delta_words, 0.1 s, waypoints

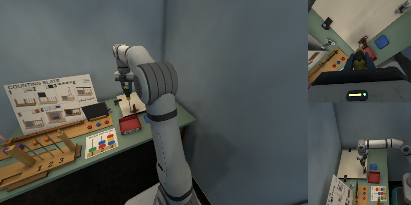R -168 316 571, 0 100 -2, 99 0 -17, 31. Base. Camera 515, 0 58 82, 100 0 0

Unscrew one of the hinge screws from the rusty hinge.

R down 1 ccw 23 close 31 B500500500
